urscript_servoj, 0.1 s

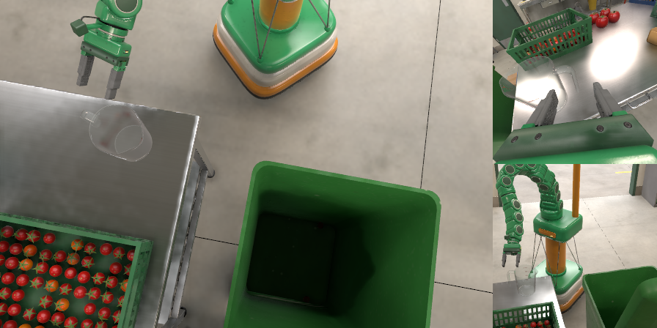R joints -13 11 25 33 -20 -11 141, 729 185 131, 75 44 -49, 48 -88 -5, 68. Camera 630 661 983, -10 -14 -98, -82 57 0
servoj([-0.2293, 0.1884, 0.4326, 0.5701, -0.3570, -0.1869, 2.4677])
rq_move(71)

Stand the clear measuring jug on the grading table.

servoj([-0.1903, 0.1578, 0.4106, 0.5797, -0.3181, -0.1664, 2.4785])
rq_move(0)
